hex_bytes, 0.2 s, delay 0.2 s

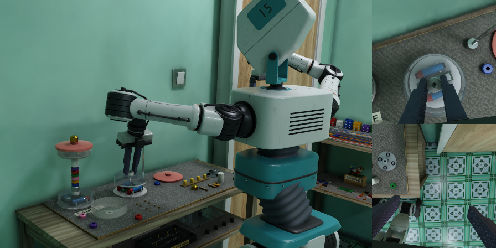R 357 305 1845, 0 100 0, 81 0 59, 128. L -200 524 1529, -15 97 21, 81 0 59, 25. Base. Camera 621, 1 21 98, 100 -3 0

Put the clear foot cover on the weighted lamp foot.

8008008008008008000007F77FD82F800800800FFF800800800
